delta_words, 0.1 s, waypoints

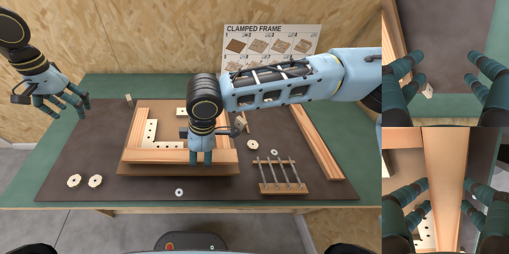R 27 418 222, 1 100 0, -2 0 -100, 39, tips 19 -26 130, 19 28 131, -19 28 131, -19 -27 131. L -346 333 319, 0 100 0, -100 0 0, 57, tips 19 37 131, 19 -36 131, -19 -37 131, -19 36 131. Base. Head 0 52. Camera 528, 0 79 61, 100 0 0

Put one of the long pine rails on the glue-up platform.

R left 6 down 2 ccw 1 tipleft 1 close 14t500517495i500472490m500472490r500526490 L right 1 tipaway 0 open 1t500501499i500500500m500499500 B500500500 E504501
